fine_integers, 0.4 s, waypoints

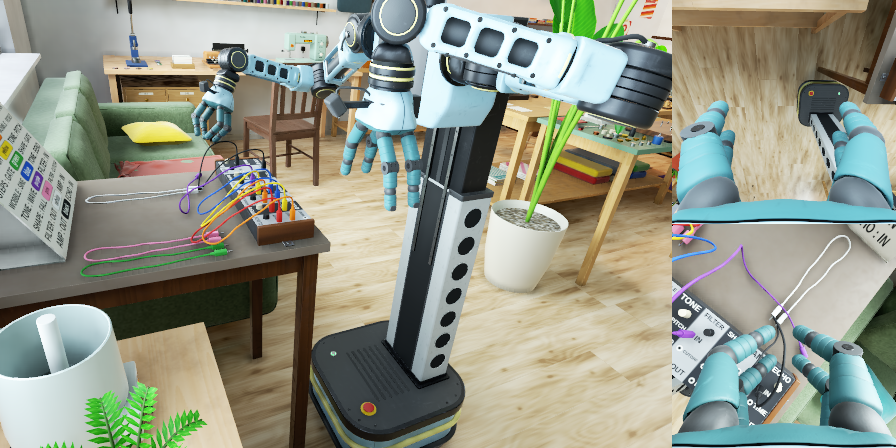R 471 -378 151, 42 25 -87, 63 -77 8, 17, tips 19 -17 131, 19 17 131, -19 17 131, -19 -17 131. L 368 361 291, 0 0 -100, 0 -100 0, 112, tips 19 66 131, 19 -66 131, -19 -66 131, -19 66 131. Base. Camera 699 867 525, -42 -79 -46, -90 43 8
47130,-37803,15112,-27748,-10266,-7518,1739,1875,-1668,13111,1857,1690,13122,-1857,1684,13082,-1857,-1661,13118,36806,36126,29124,-31411,-3,18,11170,1857,6611,13104,1857,-6608,13104,-1857,-6608,13104,-1857,6615,13101,0,0,0

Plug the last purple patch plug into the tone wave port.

49734,-42130,8964,-26789,-15977,-572,1745,1877,-1632,13062,1857,1776,13094,-1857,1691,13078,-1857,-1653,13122,36816,36158,29097,-31425,-5,19,11170,1857,6611,13104,1857,-6608,13104,-1857,-6608,13104,-1857,6615,13101,-15,-14,-2
